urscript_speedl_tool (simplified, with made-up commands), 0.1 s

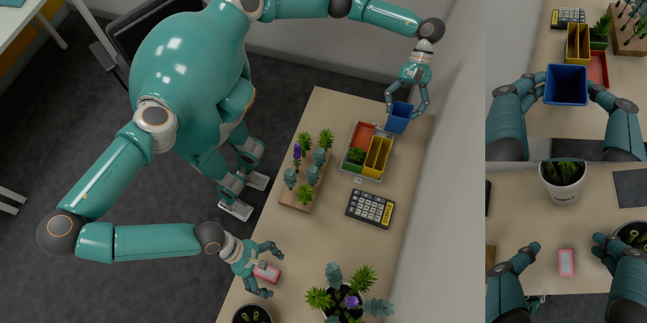R -55 932 115, 55 80 -24, -41 0 -91, 80, tips 0 -49 145, 12 48 146, -12 48 146. L 360 936 587, -27 70 -66, -92 1 39, 53, tips 0 35 145, 12 -35 146, -12 -35 146. Base. Camera 1854, -13 89 43, 99 14 0

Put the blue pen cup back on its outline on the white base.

right: speedl(in_tool([0.000, 0.000, 0.000, 0.00, 0.00, 0.00]), a=5)
right: rq_move(94)
right: set_thumb([0.000, 0.000, 0.000])
right: set_index([0.000, 0.000, 0.000])
right: set_middle([0.000, 0.000, 0.000])
left: speedl(in_tool([0.070, 0.045, 0.065, 0.02, -0.03, 0.01]), a=5)
left: rq_move(178)
left: set_thumb([0.000, 0.000, 0.000])
left: set_index([0.000, 0.000, 0.000])
left: set_middle([0.000, 0.000, 0.000])
set_base([0.000, 0.000, 0.00])
